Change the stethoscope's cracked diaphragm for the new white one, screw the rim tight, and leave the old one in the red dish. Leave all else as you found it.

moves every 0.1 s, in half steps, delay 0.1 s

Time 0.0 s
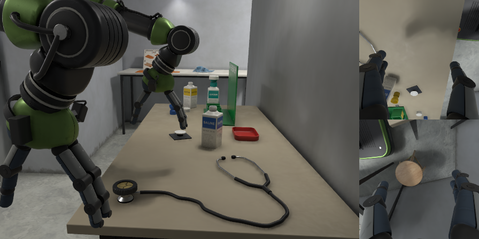C515 R458553340500600500597500476126t500425646i512574647m488574647e396466357 L487553451500600500403500524126t500575645i512426647m488426647e427462466

R496498502 L496496502
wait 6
R498496500
hold
Rt500501500i500501499m500499500
Rt500506500i500514493m500495500
Rt500519504i500522488m500480505
Rt500526505i500522487m500476505
Rt500527503i500518487m500476504
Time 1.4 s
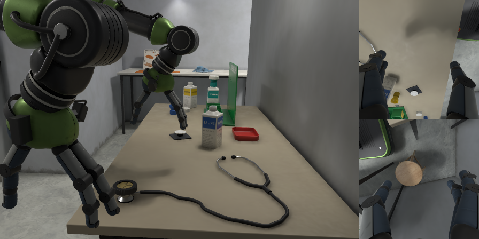C515 R458553340500600500597500476117t500441649i512592637m488558650e396466357 L487553451500600500403500524126t500575645i512426647m488426647e427462465

Rt500521500i500511491m500476502
Rt500516498m500481500
Rt500514496m500486498
R496498502m500491498
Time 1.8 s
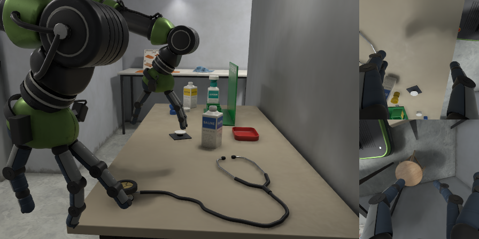C515 R458553340500600500597500476086t500465648i512603629m488534651e396466357 L487553451500600500403500524126t500575645i512426647m488426647e427462465

Rt500506497m500493497
Rm500493497
Rm500493497
hold
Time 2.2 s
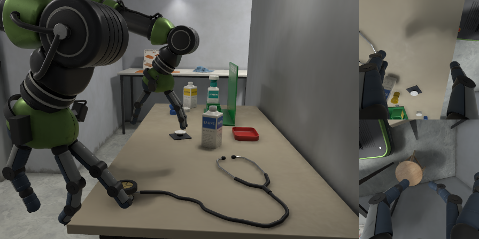C515 R458553340500600500597500476076t500471645i512603628m488525648e396466357 L487553451500600500403500524126t500575645i512426647m488426647e427462466

hold
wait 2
B503502498
B510508494
B520516488
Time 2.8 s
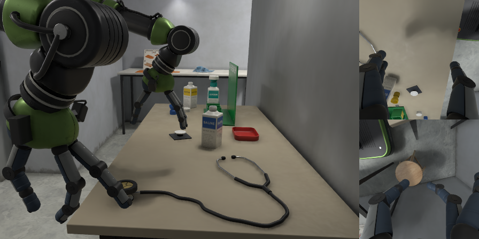C515 R458553340500600500597500476075t500471645i512603628m488523647e397466358 L488553451500600500403500524126t500575645i512426647m488426647e429462466

B530523483
B538529478
B544534475
B547536473
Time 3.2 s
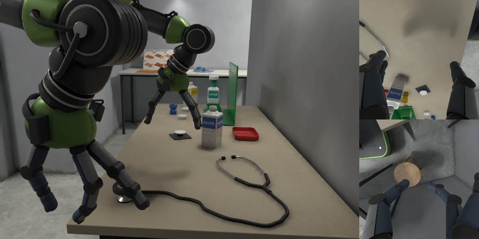C515 R468553340500600500596500471075t500471645i512603628m488523647e411466361 L504553449500600500404500529126t500575645i512426647m488426647e449461467

B548536473
B546534473
B541531475
B534527479
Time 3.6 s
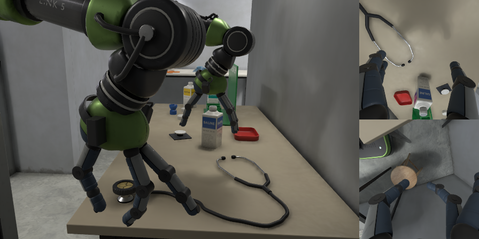C515 R483553339500600500593500463075t500471645i512603628m488523647e426467364 L528553445500600500407500537126t500575645i512426647m488426647e472462467

B526521485
B517513491
hold
hold
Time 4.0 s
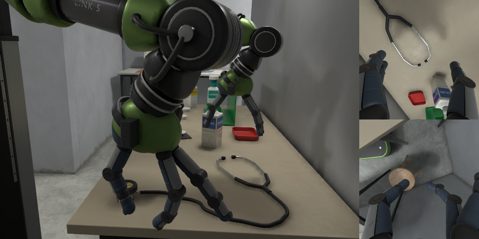C515 R491553338499600500592500460075t500471645i512603628m488523647e433467366 L540554442499600500408499540126t500575645i512426647m488426647e482463467

hold
hold
hold
hold
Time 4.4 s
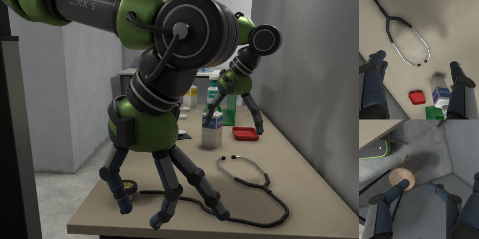C515 R489553337500600500592500460075t500471645i512603628m488523647e433466365 L538553441500600500408500540126t500575645i512426647m488426647e482462466

hold
hold
L494496501
hold
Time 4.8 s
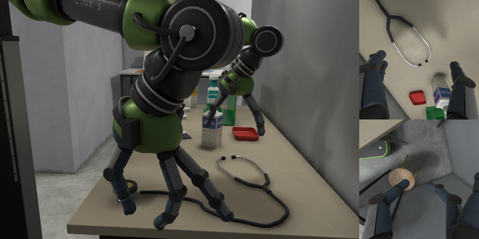C515 R491553337500600500592500460075t500471645i512603628m488523647e433467365 L539553442500600500408500540126t500575645i512426647m488426647e482462466

hold
hold
hold
R498500504500500498500 L496500500500504500500t500499500i500501500m500501500
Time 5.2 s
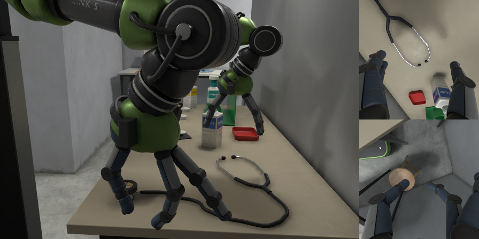C515 R490553337500600500592500460075t500471645i512603628m488523647e433466365 L539553441500600500408500540126t500575645i512426647m488426647e482462466

R492514513507504491500 L485510488496530498500t500491500i500509500m500509500
R485532524514506481500 L471522473490562497500t500488500i500512500m500512500
R478548536521510470500 L455532457486594496500t500489500i500511500m500511500
R471556547526512463500 L444534447486614496500t500489500i500511500m500511500
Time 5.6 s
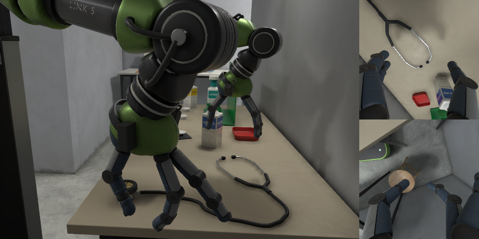C515 R490556340505600504591497458075t500471645i512603628m488523647e428471366 L537556439500600497417502556112t500565646i512436647m488436647e478465465

R463556556531516457500 L434532442486626496500t500489500i500511500m500511500
R457554564533518455500 L428528442486632496500t500492500i500505500m500505500
R450548569535518454500 L424522443488634499500t500492500i500506500m500506500
R445542574533518453500 L419516447488636499500t500498500i500502500m500502500
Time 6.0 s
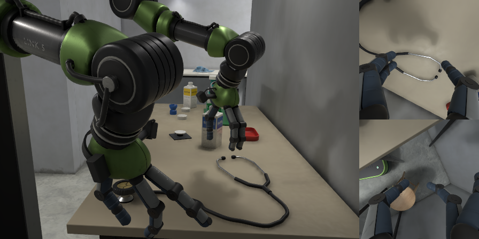C515 R485565348528594519585485449075t500471645i512603628m488523647e411481371 L527561429498599490470509595091t500554646i512446647m488446647e464475463

R443536576533518453500 L417510448490636497500t500493500i500506500m500506500
R441530578531520455500 L413508450490636497500t500480499i500516500m500516500
R439526578531520455500 L411504452491636495500t500496500i500503500m500503500
R439522580529522457500 L409502451491636495500t500505500i500497500m500497500
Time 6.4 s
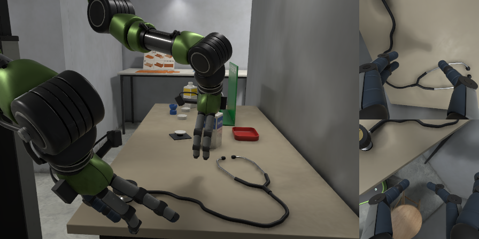C515 R477570360552580530574475438075t500471645i512603628m488523647e394489380 L514563421490599488541515590068t500541646i512456647m488456647e448483468

R438520582529522457500 L407500453493636493500t500511500
R438518582527522459500 L405498453493636493500
R440514582525522459500 L404496455493636491500
R442512584525522461500 L402494455493636489500
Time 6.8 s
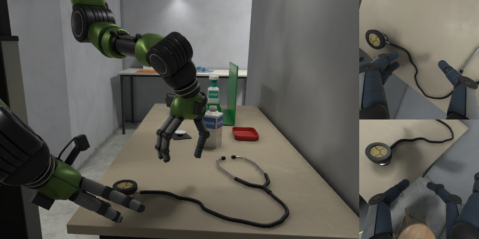C515 R468573373572561534560471426075t500471645i512603628m488523647e379491389 L500563413486599493591515538083t500550646i512450647m488450647e435488475

R446510583522524462500 L400494455493634487500
R451508581522522464500 L400496455494632485500
R457506574520522468500 L404496457494624485500
R466502567517520472500 L412496462496614483500
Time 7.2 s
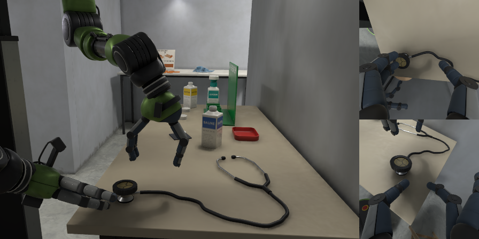C515 R461575386586541531544470416075t500471645i512603628m488523647e369491398 L485562406490600500594509467084t500551646i512450647m488450647e426491484

R474502555513516477500 L425496467496596485500
R481500546510512481500 L438498475495578487500
R486500531508508487500 L460498483497552492500
R492500519
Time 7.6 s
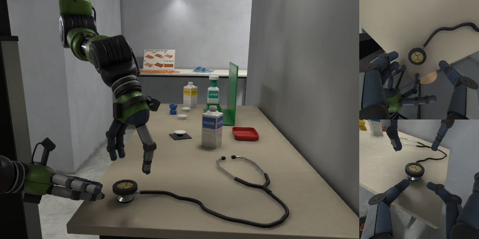C515 R457575394593527525533471410075t500471645i512603628m488523647e365490400 L473562401498600501566502425084t500551646i512450647m488450647e422491489

L490498497498512498500
hold
hold
L498500502
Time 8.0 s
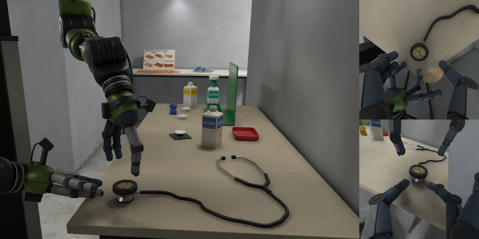C515 R456575395594525524531472409075t500471645i512603628m488523647e365490401 L471562400500600500559500419084t500551646i512450647m488450647e422491490

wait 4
R498498502 L498498502
hold
R496498502
hold
R498498502
hold
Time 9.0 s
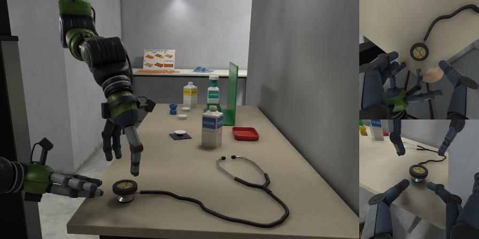C515 R456574396594525524531472409075t500471645i512603628m488523647e365490401 L471562400500600500559500420084t500551646i512450647m488450647e422491490

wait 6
R510512503
R523522507500502500500
R533530508
R539528510
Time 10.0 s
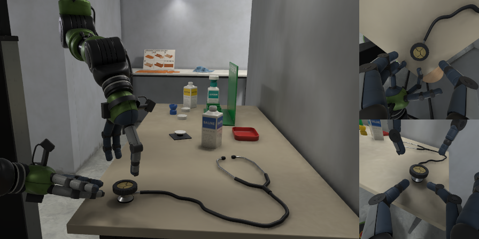C515 R458576396594525524530472409075t500471645i512603628m488523647e368491398 L471562400500600500559500420084t500551646i512450647m488450647e422491490

R539522510
R539514512
R537508512
R537502512
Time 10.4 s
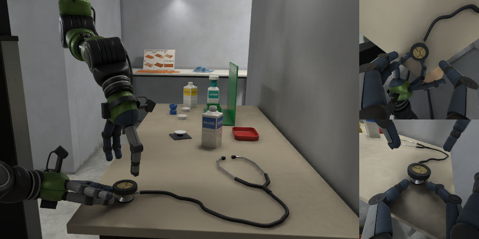C515 R465580397594525523530472409075t500471645i512603628m488523647e374491393 L471562400500600500559500420084t500551646i512450647m488450647e422491490

R533502510
R531500510
hold
R511500505
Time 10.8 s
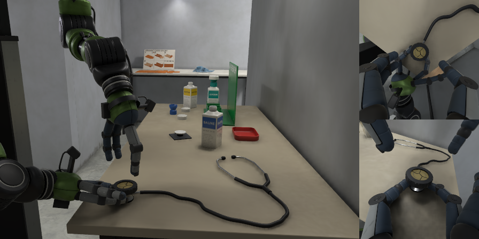C515 R470580399594525523530472409075t500471645i512603628m488523647e378491391 L471562400500600500559500420084t500551646i512450647m488450647e422491490

hold
hold
hold
Rt500509501m500492500
Rt500510500m500479492
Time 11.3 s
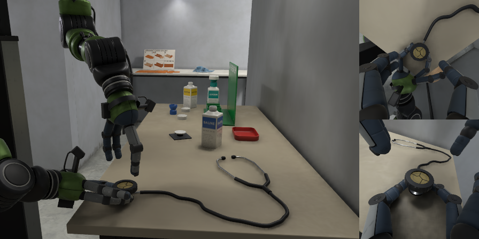C515 R471581399594525523530472409075t500471645i512603628m488523647e378491391 L471562400500600500559500420084t500551646i512450647m488450647e422491490

Rm500479492
Rt500507500m500480491
R498498500t500511498m500480490 L498498502
Rt500515497m500480490
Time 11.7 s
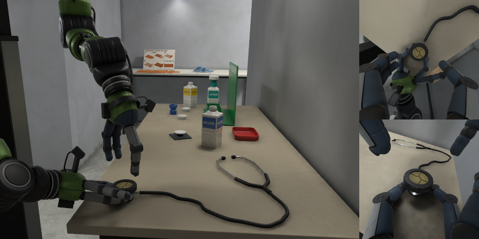C515 R471580399594525523530472409063t500476647i512603628m488510644e379491391 L471562400500600500559500420084t500551646i512450647m488450647e422491490

Rt500519494m500481489
Rt500521492
Rt500523490
hold
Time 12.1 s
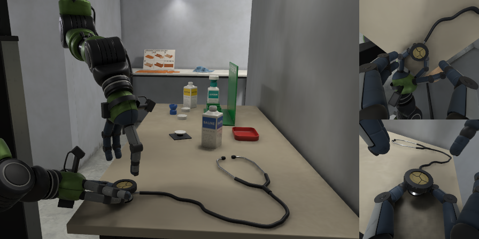C515 R471580399594525524530472409061t500479646i512603628m488511643e378491391 L471562400500600500559500420084t500551646i512450647m488450647e422491490

hold
L498524502t500496500i500503500m500503500
L498546502i500504500m500504500
L498560502t500492500i500506500m500506500
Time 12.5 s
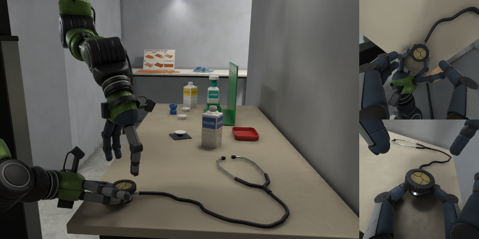C515 R471581399594525523530472409060t500481645i512603628m488513644e378491391 L471563400500600500559500420081t500549646i512451647m488451647e422491489

L498556502t500498500i500502500m500502500
L498546502t500495500i500504500m500504500
L498536502i500504500m500504500
Li500505500m500505500
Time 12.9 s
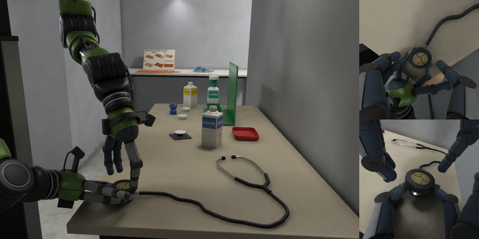C515 R471581399594525523530472409060t500481645i512603628m488513644e378491391 L471572400500600500559500419071t500544646i512455647m488455647e423491488

Lt500495500
Lt500482497i500513498m500513498
Lt500495499i500504499m500504499
L500500502t500504500i500499500m500499500
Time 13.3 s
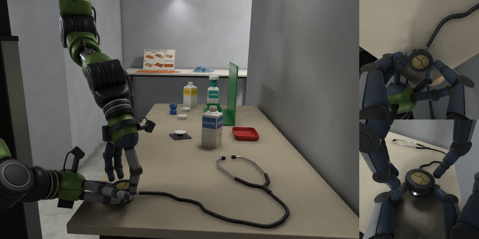C515 R471581399594525524530472409060t500481645i512603628m488512643e378491391 L471574400500600500559500419053t500534645i512464646m488464646e423491487

Lt500510501
Lt500508501
Lt500496500i500505500m500505500
L498502500t500495500i500505500m500505500
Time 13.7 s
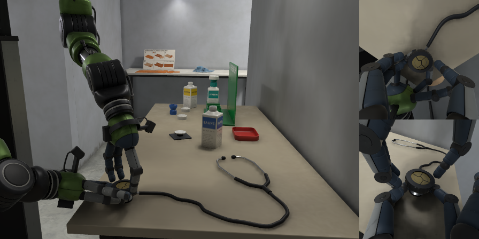C515 R471581399594525523530472409060t500481645i512603628m488513643e378491391 L471574400500600500559500419064t500542646i512461647m488461647e423491487

L496506500i500505500m500505500
L496508500t500495500i500505500m500505500
L496508500t500499500i500505500m500505500
Lt500501500i500505500m500505500
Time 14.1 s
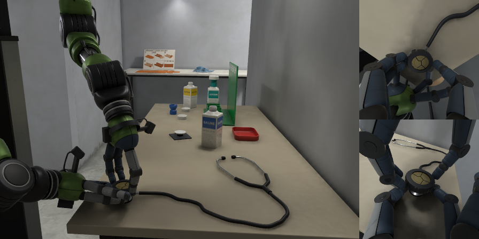C515 R471581399594525523530472409060t500481645i512603628m488512643e378491391 L471575400500600500559500420053t500537646i512467647m488467647e423491487

L498504500t500501500i500505500m500505500
L498502500500496498500i500505500m500505500
Rt500500501 L498502500500488498500i500505500m500505500
L498500500500468498500t500496499i500503499m500503499
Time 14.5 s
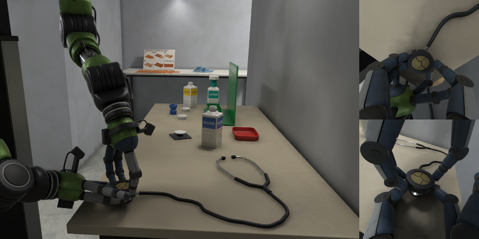C515 R471581399594525523530472409060t500481645i512603628m488513643e379491391 L471576400500600500560500420050t500538646i512472647m488471647e423491486

L498500500500442500500t500486498i500509498m500509498
Rt500505499 L498500498498412500500t500477494i500516495m500515496
Rt500509497 L498498496498388500500t500476493i500519494m500518495
Rt500513495 L500498496498386498500t500476493i500520494m500520494
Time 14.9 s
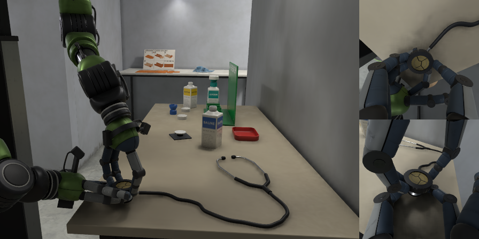C515 R471580399594525524530472409062t500477647i512603628m488509643e379491391 L470576400499600501581501442045t500535645i512473646m488472646e424491483

L500496496498398496500
L500496496498428496500
hold
Rt500506499
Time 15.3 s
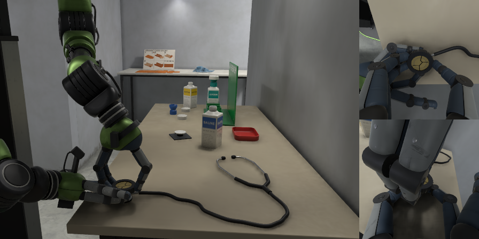C515 R471580399594525524530472409062t500478646i512603628m488509643e379491391 L470576400500600501599500488045t500534645i512473646m488472646e425490477

Rt500509498
Rt500512498
Rt500516496
Rt500519495 Lt500481496i500517496m500516496
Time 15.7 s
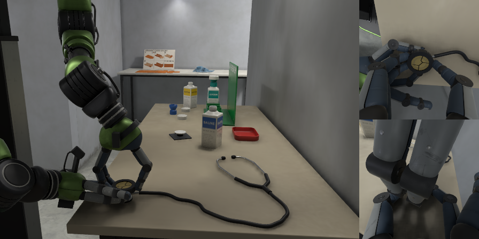C515 R471580399594525523530472409062t500478647i512603628m488509642e379491391 L470576400500600501600500493045t500534645i512473646m488472646e426490477

Rt500521492 Lt500493499i500506499m500506499
L500496500t500501500i500499500m500499500
Lt500502500i500498500m500498500
Lt500503500i500497500m500497500
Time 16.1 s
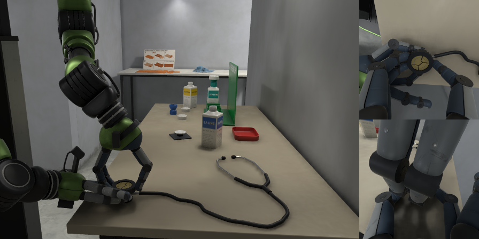C515 R471580399594525523530472409060t500481646i512603628m488512643e378491391 L471576399500600500600500493048t500536645i512471647m488471647e426490477

Lt500504500i500497500m500497500
Lt500507500i500489500m500489500
Lt500504501i500491500m500491500
Lt500501501
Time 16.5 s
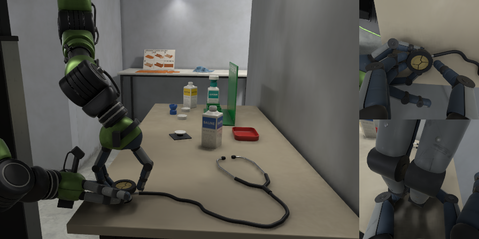C515 R471581399594525523530472409060t500481646i512603628m488512643e378491391 L471576399500600500600500493060t500541645i512464647m488464647e426490477

hold
Lt500499500
hold
L498496502
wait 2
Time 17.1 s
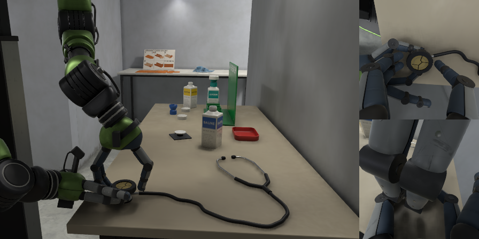C515 R471581399594525523530472409060t500481646i512603628m488512643e378491391 L471575400500600500600500493064t500541646i512460647m488460647e426490477

hold
hold
Lt500495500i500505500m500505500
hold
Lt500495500i500505500m500505500
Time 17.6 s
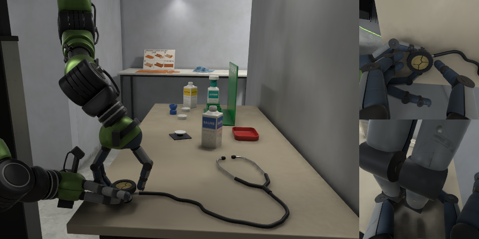C515 R471581399594525523530472409060t500481646i512603628m488512643e378491391 L470575400500600500600500493058t500538646i512463647m488463647e426490477

L500498502t500495500i500505500m500505500
Lt500495500i500505500m500505500
Lt500500499i500505500m500505500
L498498502500496500500t500501500i500505500m500505500
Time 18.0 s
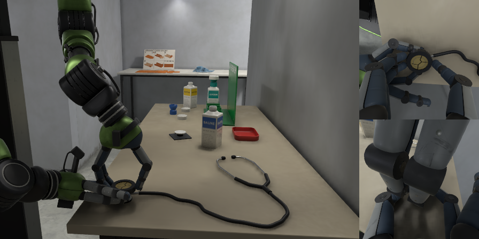C515 R471581399594525523530472409060t500481646i512603628m488512643e378491391 L471575400500600500600500493050t500535646i512468647m488468647e426490477

L498498500500486500500i500505500m500501500
L498498500500464500500i500505500
L500500500500436500500t500497499i500501499m500502499
L500500500500402500500t500491499i500505499m500506499
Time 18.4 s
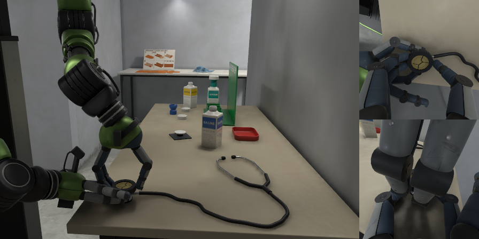C515 R471581399594525523530472409060t500481646i512603628m488512643e378491391 L470575400500600500600500508049t500537646i512471647m488470647e426489474

L500498498500374500500t500486497i500508498m500510498
L500498498500356500500t500486497i500510498m500510498
L502498500500348500500t500486497i500511498m500511498
L502496500502344500500
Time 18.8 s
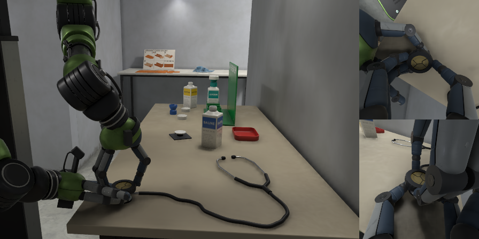C515 R471581399594525523530472409060t500481646i512603628m488512643e378491391 L471575399500600499570501571046t500534645i512471647m488471646e431485461

L502496502502344500500
L504496500502342500500i500511497
L502498504504342500500
L502498504502342502500
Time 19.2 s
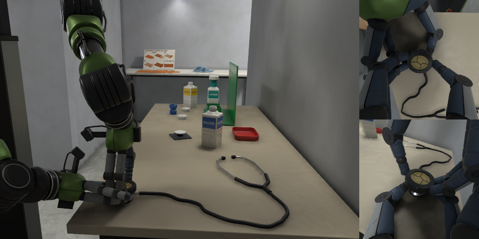C515 R471581399594525524531472409060t500481646i512603628m488513643e379491391 L471575399501600499494501600046t500534645i512472647m488471647e439479451

L502498504502342502500
L504498504500342502500i500509498
L501498506502342502500
L499498506500342502500
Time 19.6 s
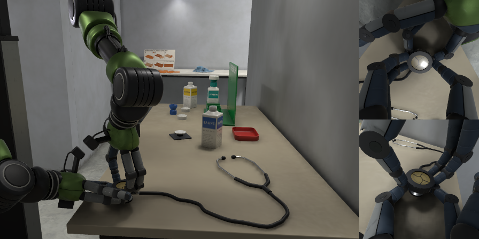C515 R471580399594525524530472409060t500481646i512603628m488513643e379491391 L471575399501600500422501562046t500534645i512472646m488471647e445478453

L499498506500342502500
L499498506498342502500
L499498506498342502500
L497498506498342502500
